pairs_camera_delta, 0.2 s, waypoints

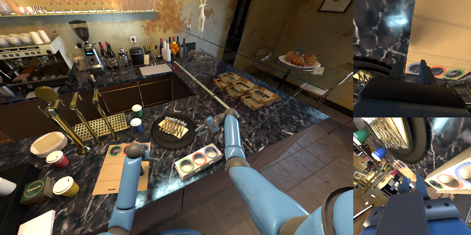R 143 95 831, -78 49 39, 57 81 11, 23. L -196 254 777, -3 45 89, -100 4 -5, 40. Base. Head -5 43. Camera 1716, 0 -73 -69

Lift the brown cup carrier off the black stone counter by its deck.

R: position x=+0 y=+0 z=-1 | L: position x=+0 y=+0 z=+0 | base forward=+0 left=+0 turn_left=+0.0
